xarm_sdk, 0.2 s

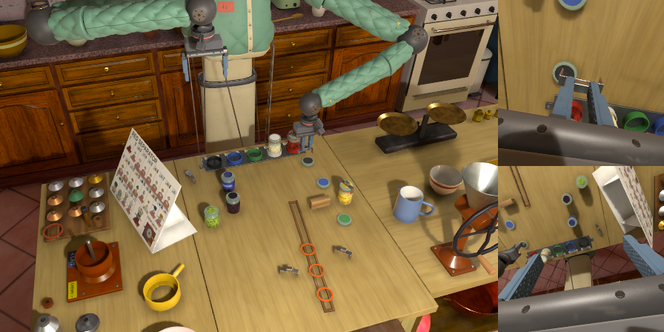R 612 -190 578, 0 0 -100, 0 -100 0, 110. L 481 217 118, 0 0 -100, 5 -100 0, 19. Base. Camera 1899 -335 1297, -74 16 -65, 22 98 0
right.set_servo_cartesian([612.2, -190.1, 578.2, 179.9, 0.1, 0.0])
right.set_gripper_position(850)
left.set_servo_cartesian([480.5, 217.4, 117.8, -180.0, -0.2, 2.7])
left.set_gripper_position(150)
base.move(0.0, 0.0, 0.0)

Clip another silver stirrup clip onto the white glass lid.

right.set_servo_cartesian([612.5, -190.6, 578.2, 179.9, 0.2, 0.0])
left.set_servo_cartesian([436.7, 179.9, 142.8, -180.0, -0.1, 3.2])
left.set_gripper_position(0)
base.move(0.0, 0.1, 0.0)
